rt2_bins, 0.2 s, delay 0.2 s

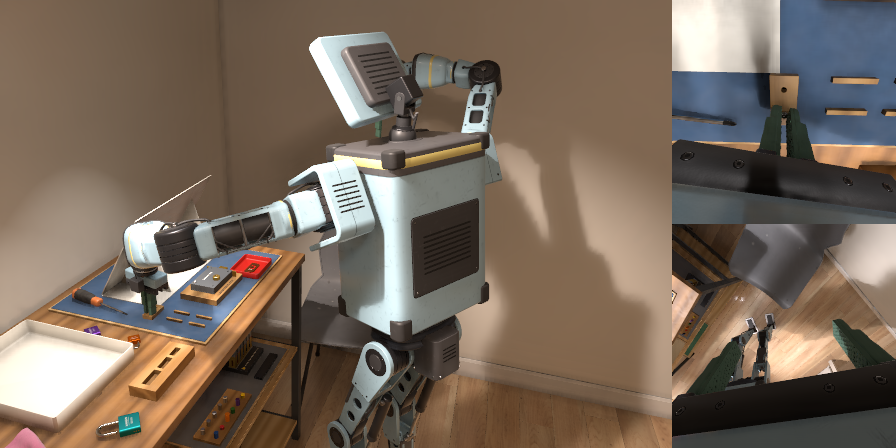R 436 -362 1259, 0 0 -100, 0 -100 0, 110. L 399 557 884, 1 1 -100, -92 -39 -1, 8. Base. Camera -921 972 1728, 71 -58 -40, -62 -79 3

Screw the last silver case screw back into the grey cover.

0 128 128 128 128 128 128 0 128 125 138 128 128 128 255 128 128 128
